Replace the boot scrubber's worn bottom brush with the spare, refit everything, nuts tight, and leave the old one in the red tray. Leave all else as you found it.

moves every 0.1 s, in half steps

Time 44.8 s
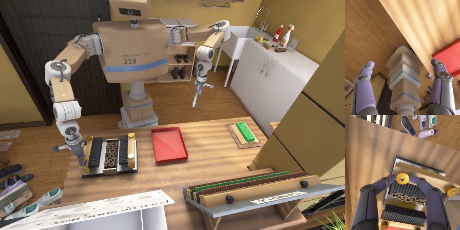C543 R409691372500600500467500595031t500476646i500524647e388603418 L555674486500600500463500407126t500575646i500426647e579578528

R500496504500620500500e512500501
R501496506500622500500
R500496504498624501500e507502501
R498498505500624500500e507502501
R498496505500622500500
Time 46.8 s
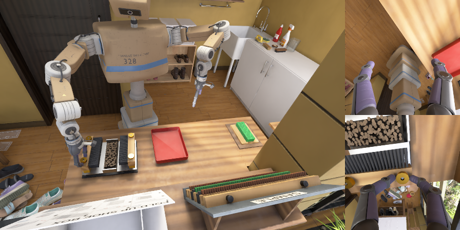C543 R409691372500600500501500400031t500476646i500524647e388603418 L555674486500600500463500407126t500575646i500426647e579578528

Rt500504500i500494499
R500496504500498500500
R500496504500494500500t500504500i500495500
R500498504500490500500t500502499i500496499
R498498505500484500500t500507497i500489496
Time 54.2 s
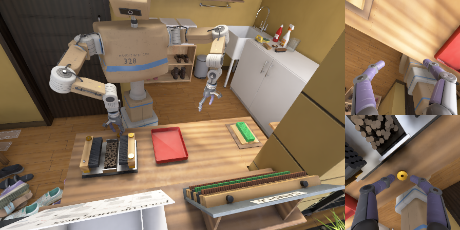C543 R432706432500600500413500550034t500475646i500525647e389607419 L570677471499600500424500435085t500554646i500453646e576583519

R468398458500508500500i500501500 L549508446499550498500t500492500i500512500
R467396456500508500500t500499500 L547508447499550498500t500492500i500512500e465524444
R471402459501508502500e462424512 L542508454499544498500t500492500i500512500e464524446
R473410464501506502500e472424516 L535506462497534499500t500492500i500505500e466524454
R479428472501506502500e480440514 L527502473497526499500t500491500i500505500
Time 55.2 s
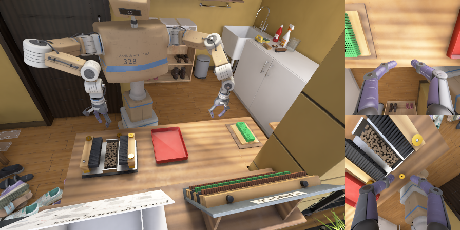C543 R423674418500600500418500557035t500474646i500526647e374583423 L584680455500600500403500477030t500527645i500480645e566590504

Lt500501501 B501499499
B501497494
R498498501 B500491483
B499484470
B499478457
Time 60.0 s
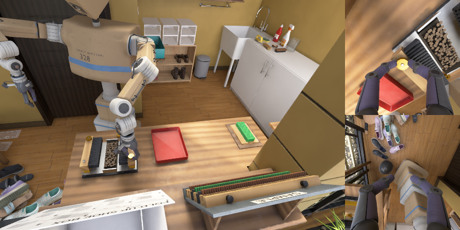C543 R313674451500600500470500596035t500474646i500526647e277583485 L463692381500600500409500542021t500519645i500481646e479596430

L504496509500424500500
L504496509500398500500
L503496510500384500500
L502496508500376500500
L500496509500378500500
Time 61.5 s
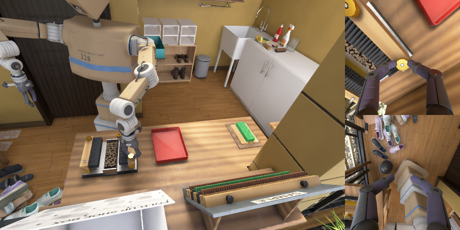C543 R313674452500600500470500595035t500474646i500526647e278583485 L464691382500600501593500463021t500518645i500481646e480604430

L497496499497378499500
L499496498498374501500e492502497
L501496497498378501500e491496496
L501494497497378499500
L504496498497376499500e493504499
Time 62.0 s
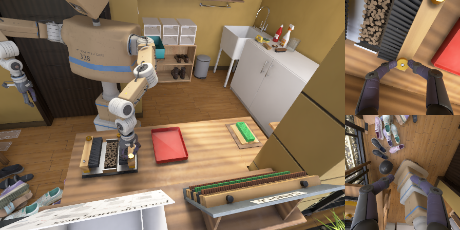C543 R313674452500600500470500596035t500474646i500526647e278583485 L463691382500600500573500568021t500519645i500481646e479604430

L505496497498378501500e493500499
L506496499500376500500e488498499
L507496501499376498500
L507496501499374498500e491504500
L508496503500402500500
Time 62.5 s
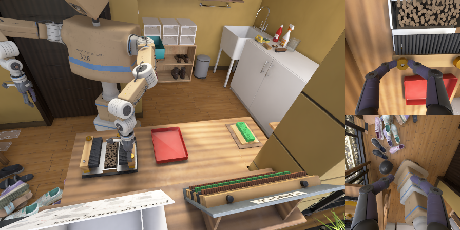C543 R313674451500600500470500596035t500474646i500526647e278583485 L463691381500600500473499596021t500519645i500481646e479604430

L507496505500450500500
hold
hold
L503496505500500500500
hold
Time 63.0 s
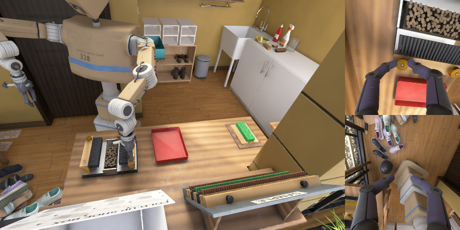C543 R313674451500600500470500595035t500474646i500526647e278583485 L463691381499600500461499592020t500518645i500482646e479604430

hold
hold
L508496507500502500500t500477489i500535481
L511496508499504498500t500490496i500516494
L511496508499508498500t500501500i500499500
L508496507500520500500t500502500i500498500
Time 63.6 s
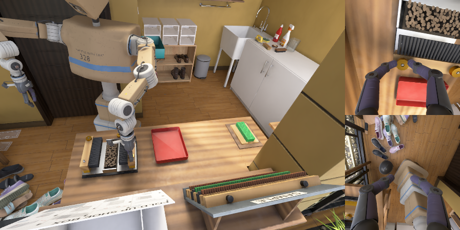C543 R313674451500600500470500596035t500474646i500526647e277583485 L463691381500600500466500594024t500521645i500480646e480604430

L508496507500558500500t500502500i500497500
L507498505500598500500
L504498504500618500500
L500496504500620500500
L500496504500622500500
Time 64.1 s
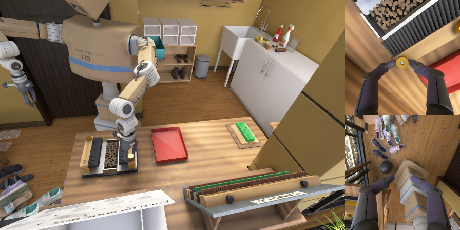C543 R313674451500600500470500595035t500474646i500526647e278583485 L464691382500600500546500589029t500522645i500477646e480601430

L500496504500620500500i500501500
L500498504500622500500i500500499
L500498504500622500500t500501500i500499500e489502501
L502496504500620500500
L503498505500620500500t500501500e495510498
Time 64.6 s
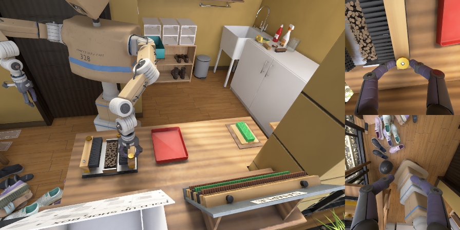C543 R313674451500600500470500595035t500474646i500526647e278583485 L464691382500600500600500497030t500523645i500477646e480598430

L502496504500620500500
L503498505500622500500e493504499
L500496504500624500500e491506496
L500498504500622500500t500501501e490510498
L502498504500622500500
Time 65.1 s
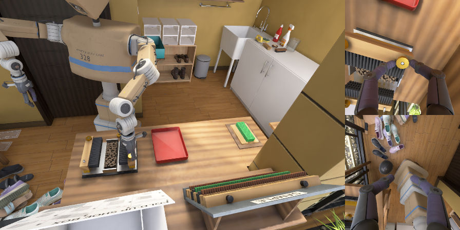C543 R313674451500600500470500596035t500474646i500526647e278583485 L464691382500600500541500409031t500524646i500477646e480599430

L502498504500622500500i500499500e490504498
L502498504500624500500
L501498506500622500500e494506501
L500496504500624500500e492508497
L502496504500624500500e492508497
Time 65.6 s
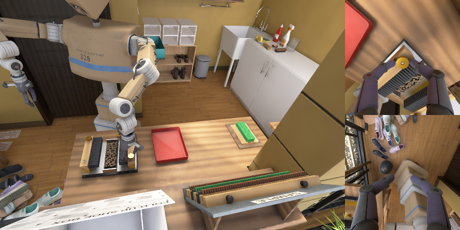C543 R313674451500600500470500595035t500474646i500526647e278583485 L464691382500600500436500423032t500525646i500476646e480599430

L502496504500622500500
L502498504500622500500e491504500
L500498504500622500500
L500498504500616500500
L502496504500574500500
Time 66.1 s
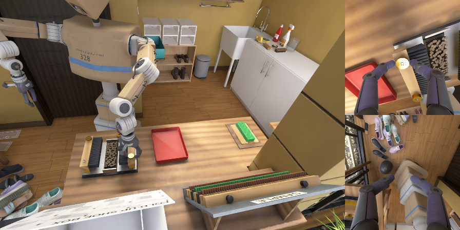C543 R313674451500600500470500596035t500474646i500526647e278583485 L464691382501600500404501529032t500525646i500476646e479596430

hold
hold
hold
Lt500494500i500504501
L500496504500498500500
L500496504500496500500t500494500i500505500
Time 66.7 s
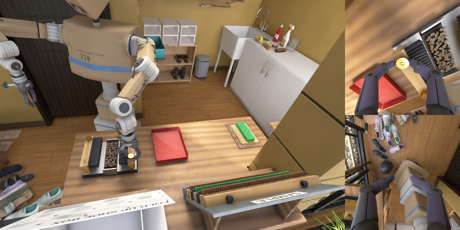C543 R313674451500600500470500595035t500474646i500526647e278583485 L464691382500600500406500533027t500522647i500478647e479596430

L502498504500492500500t500498499i500502499
L502498504500484500500t500494498i500509497
L502498504500472500500t500488495i500516494
L502498504498438501500t500485494i500520492
L502496504498400501500
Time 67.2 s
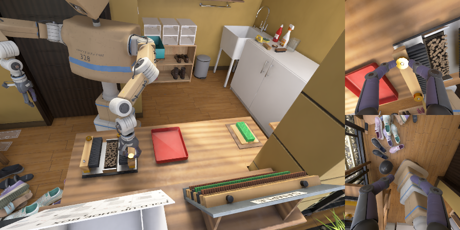C543 R313674451500600500470500595035t500474646i500526647e278583485 L464691382500600500400500508023t500520646i500480646e480598430

L502496504500382500500i500519493
L502496504500378500500
L502496504500378500500
L503496505500378500500
L501496506500382500500e492512502
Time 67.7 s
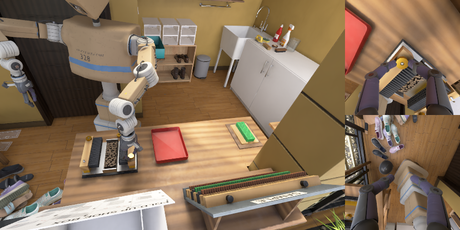C543 R313674451500600500470500595035t500474646i500526647e278583485 L464691381500600500448500415023t500519646i500480646e480603430

L501496506500380500500e493502499
L501496506499378498500
L501496506499380498500e490502498
L501496506500378500500e490498498
L500496504500376500500
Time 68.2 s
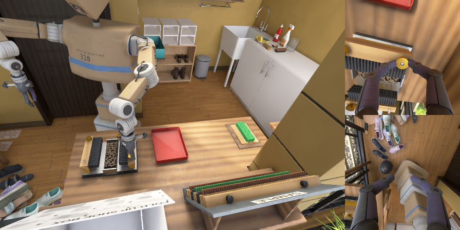C543 R313674451500600500470500595035t500474646i500526647e278583485 L464691381500600500553500415023t500519646i500480646e480603430

L500496504500378500500e487502497
L501496506498380501500
L501496506498380501500e495502498
L500496504500378500500e485498496
L500496504500376500500
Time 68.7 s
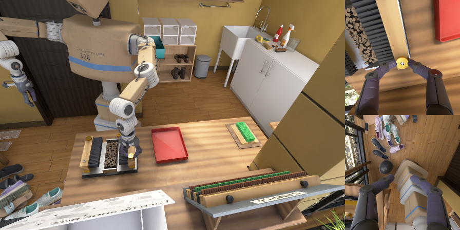C543 R314674451500600500470500595035t500474646i500526647e278582485 L464691381500600500600500509023t500519646i500480646e480603430

L500496504500378500500e491500500
L500496504500378500500
L500496504500378500500e489504501
L500496504500376500500e490502498
L502496504500380500500
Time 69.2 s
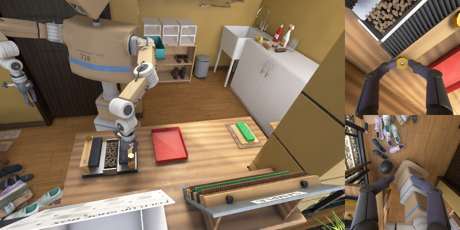C543 R313674451500600500470500595035t500474646i500526647e278583485 L464691382500600501536500593023t500520646i500480646e479603430

L500496504497378499500e495504498
L500496504497386499500
L502496504500428500500
hold
L500496504500496500500
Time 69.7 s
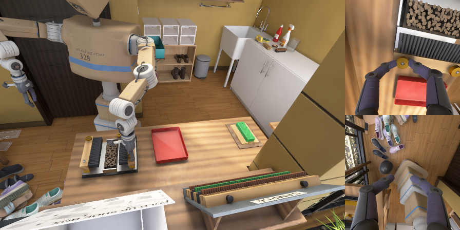C543 R313674451500600500470500596035t500474646i500526647e278583485 L464691382500600500461500592023t500520646i500481646e479605430

hold
hold
L502496504500504500500t500489496i500514495
L502496504500506500500t500496499i500505499
L500496504498510501500t500501500i500499500
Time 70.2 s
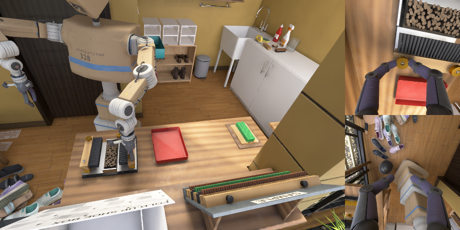C543 R313674451500600500470500595035t500474646i500526647e278583485 L464691381500600500462500593024t500521646i500480646e479604430

L501496506498520501500t500503500i500497500
L503496505500558500500i500497500
L503498505502598499500e487484497
L500498504500618500500
L501496506500622500500
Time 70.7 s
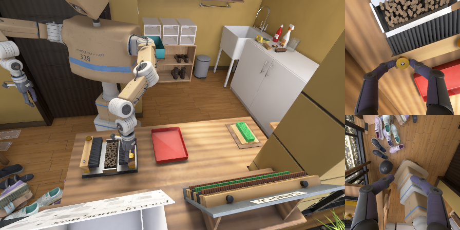C543 R313674451500600500470500596035t500474646i500526647e278583485 L464691381500600500525500597030t500524646i500477646e480601430

L501496506500622500500t500501500i500499500
L502498504500620500500
L502498504500622500500e491500500
L500496504500622500500e493508499
L502498504500622500500
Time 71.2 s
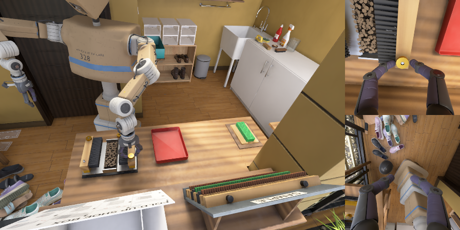C543 R313674451500600500470500596035t500474646i500526647e278583485 L464691382500600500598500520032t500525646i500476646e480599430

L502498504502622499500e486506498
L500496504502620499500
L500496504500622500500e492506497
L500496504500622500500e492508497
L503500505500622500500e494508496
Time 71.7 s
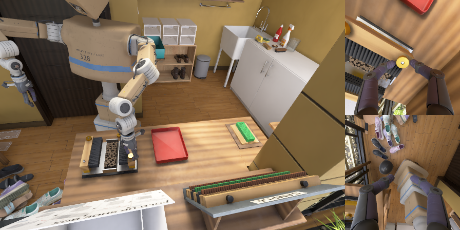C543 R313674451500600500470500595035t500474646i500526647e278583485 L464691382500600500561500420032t500525646i500476646e480599430

L503500505500622500500e495504498
L502496504500622500500e492500497
L502496504500624500500e492506497
L500496504500622500500
L500498504500622500500e492504497
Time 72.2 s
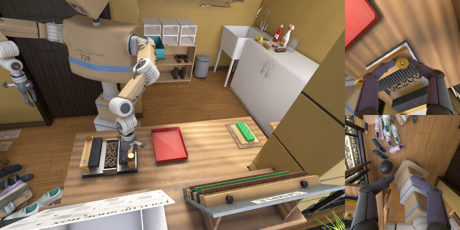C543 R313674451500600500470500595035t500474646i500526647e278583485 L464691382500600500445500417032t500525646i500476646e480598430

L502496504500624500500e493508499
L502498504500622500500e492508502
L502498504500622500500e492504497
L500496504500620500500
L500498504500616500500e492498497
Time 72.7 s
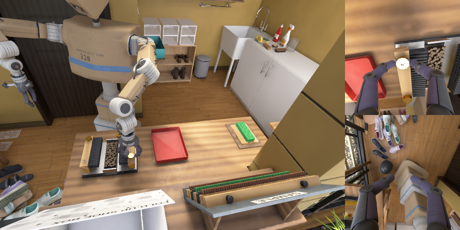C543 R313674451500600500470500595035t500474646i500526647e278583485 L464691382500600500400500502032t500525646i500476646e480598430

L502496504500572500500
L503498505500526500500
hold
hold
hold
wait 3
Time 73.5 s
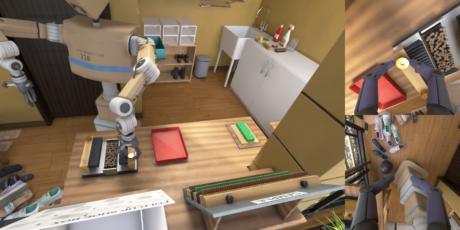C543 R313674451500600500470500595035t500474646i500526647e278583485 L464691382500600500406500534032t500525646i500476646e480597430

hold
Lt500495500i500505500
L503498505500498500500
L503498505500496500500t500495500i500505500
L500498504500492500500t500499500i500501500
L500498504500484500500t500494498i500508498
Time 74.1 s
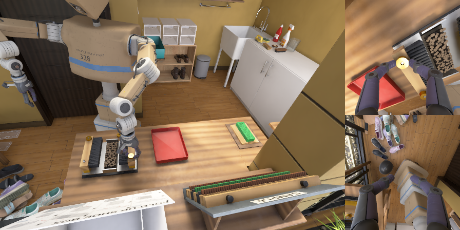C543 R313674451500600500470500595035t500474646i500526647e278583485 L464691382500600500404500529025t500521647i500479647e480597430

L502498504500472500500t500489496i500515495
L502496504500438500500t500486495i500520492
L502496504500402500500t500487495
L502496504500384500500t500486495
L500496504500380500500i500519493
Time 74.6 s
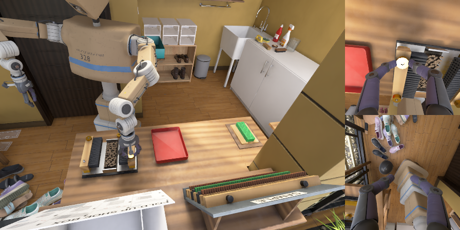C543 R313674451500600500470500595035t500474646i500526647e278583485 L464691382500600500410500456022t500520646i500481646e480601430

L501496506500378500500
L503496505499378498500e490510498
L503496505499380498500
L503496505500378500500e491502500
L503496505500378500500
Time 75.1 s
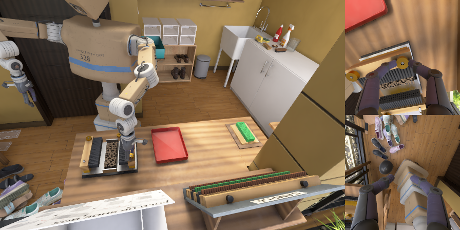C543 R313674451500600500470500596035t500474646i500526647e277583485 L464691382500600500501500400022t500520646i500481646e480603430

L503496505500382500500e490498498
L501496506500380500500
L503496505500378500500e491500500
L503496505500380500500
L501496506499380498500e490500498
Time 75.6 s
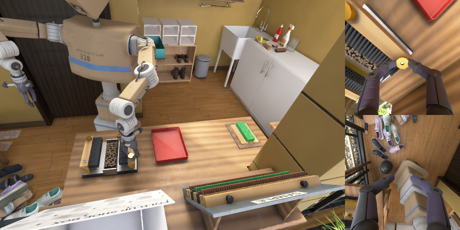C543 R313674451500600500470500595035t500474646i500526647e278583485 L464691381500600500590500456022t500519646i500481647e480603430

L502496508500378500500e496498500
L502496508500378500500e493498499
L501496506500378500500e488502499
L501496506500378500500
L501496506500378500500e487504497
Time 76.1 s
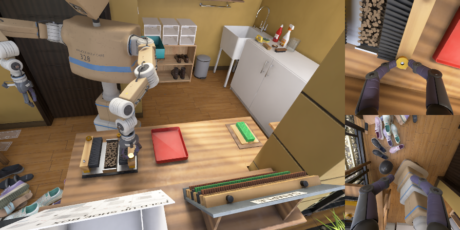C543 R313674451500600500470500595035t500474646i500526647e277583485 L464691382500600500579500561022t500519646i500481647e480603430

L501496506500378500500
L501496506500380500500e490498498
L501496506500378500500
L501496506500380500500e490502498
L501496506500388500500
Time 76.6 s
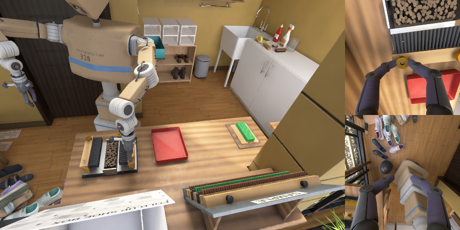C543 R313674451500600500470500595035t500474646i500526647e278583485 L464691382500600500481500598022t500519646i500481647e480603430

L500496504500430500500
hold
hold
hold
Lt500493498i500510497
L501496506498504501500t500499500i500501500
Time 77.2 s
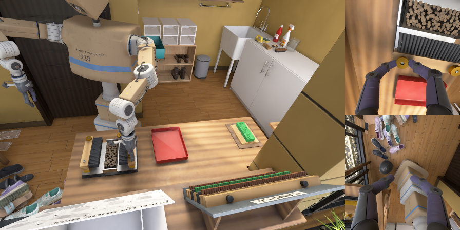C543 R313674451500600500470500595035t500474646i500526647e278583485 L464691382500600500461500592023t500520646i500480647e479604430

L501496506498510501500t500502500i500498500
L501498506500522500500t500504500i500496500
L500498504500560500500e488488499
L500496504500598500500
L502496504500616500500
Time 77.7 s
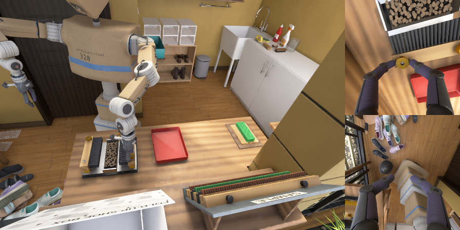C543 R313674451500600500470500596035t500474646i500526647e278583485 L464691382500600500513500599031t500524646i500476647e481601430

L501498506500622500500
L500496504500624500500
L502498504500622500500
L502498504500620500500e491504500
L502496504500620500500
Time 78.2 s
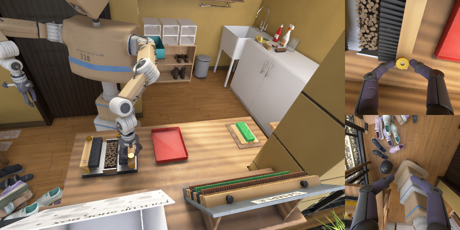C543 R313674451500600500470500595035t500474646i500526647e278583485 L464691382500600500595500531031t500524646i500476647e480598430

L503498505500622500500e495508498
L500496504500622500500
L503498505500622500500e493508499
L500496504500622500500
L502498504500622500500e491506500
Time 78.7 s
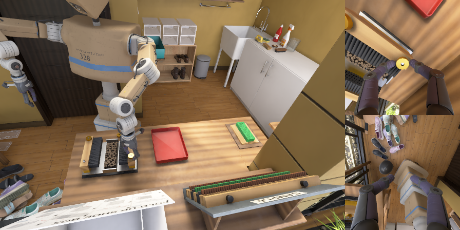C543 R313674451500600500470500595035t500474646i500526647e278583485 L464691382500600500569500428031t500524646i500476647e480598430

L500498504500622500500
L502498504500624500500e492508497
L500496504500622500500
L503498505500620500500e494508501
L500496504500622500500
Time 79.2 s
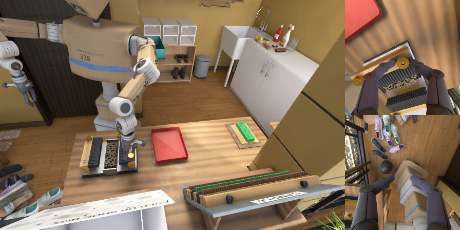C543 R313674451500600500470500595035t500474646i500526647e278583485 L464691382500600500465500406032t500524646i500476647e480598430

L502498504500624500500e491510500
L502496504500622500500
L503498505500620500500e494506501
L500496504500622500500e491508500
L502498504500622500500
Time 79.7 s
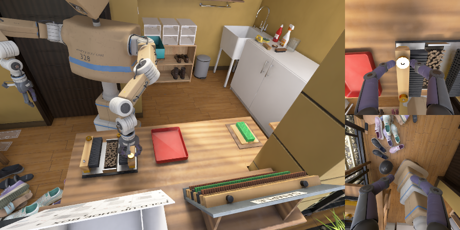C543 R313674451500600500470500596035t500474646i500526647e278583485 L464691382500600500400500491032t500524646i500476647e480599430

L500498504500612500500
L500496504500572500500
hold
hold
L502498504
Lt500494500i500506500
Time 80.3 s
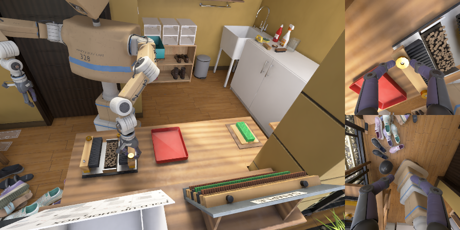C543 R313674451500600500470500595035t500474646i500526647e278583485 L464691382500600500406500534031t500524646i500476647e480596430

hold
L502496504500498500500t500494500i500506500
L502496504500494500500t500497499i500504499
L502498504500492500500t500492497i500511496
L502498504500486500500t500487494i500518492
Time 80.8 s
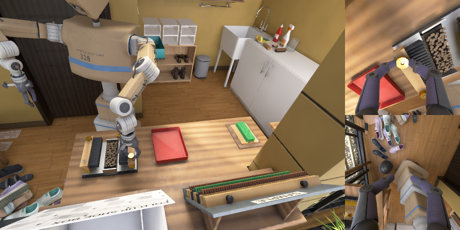C543 R313674451500600500470500595035t500474646i500526647e278583485 L464691382500600500404500530023t500520647i500480647e480597430

L502498504500472500500t500485494i500520491
L502496504498436501500t500485494i500520492
L502496504498400501500
L502496504500384500500
L502496504500378500500
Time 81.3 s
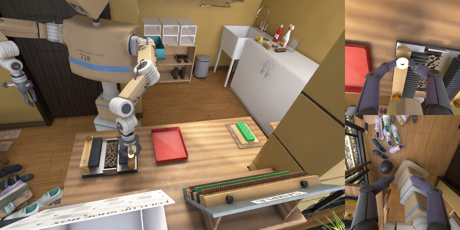C543 R313674451500600500470500595035t500474646i500526647e278583485 L464691382500600500410500455022t500520646i500481646e481600430

L502496504500380500500
L503496505500378500500
L503496505500378500500e491508500
L503496505500378500500
L503496505500380500500e487504497
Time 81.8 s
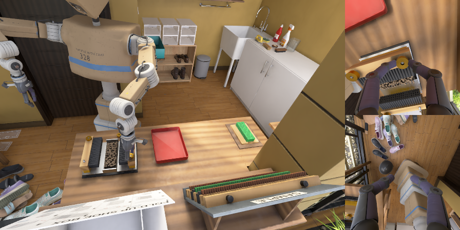C543 R313674451500600500470500596035t500474646i500526647e278583485 L464691382499600500500500400022t500520646i500481646e481603430

L503496505500382500500e489502496
L503496505502378499500e485498496
L503496505502378499500
L501496506499380498500e490498498
L502496508500376500500
